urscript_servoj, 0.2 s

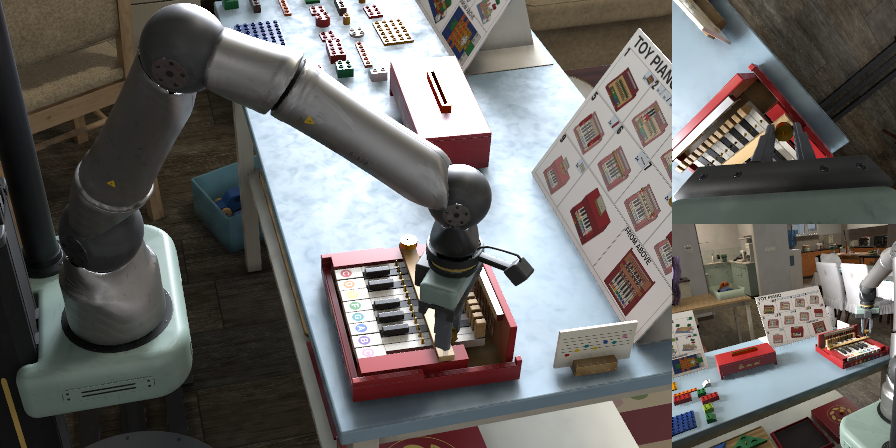R joints 46 23 20 102 -10 56 -164, 471 -249 90, 0 0 -100, -62 -79 0, 25. Torso joints 356. Base. Camera 122 -1170 1059, 17 76 -63, 98 -22 -1
servoj([0.8008, 0.4051, 0.3508, 1.7810, -0.1674, 0.9835, -2.8580])
rq_move(198)
set_torso([0.356])
set_base([0.000, 0.000, 0.0000])

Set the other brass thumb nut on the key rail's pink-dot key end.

servoj([0.8040, 0.4024, 0.3532, 1.7954, -0.1666, 0.9639, -2.8663])
rq_move(254)
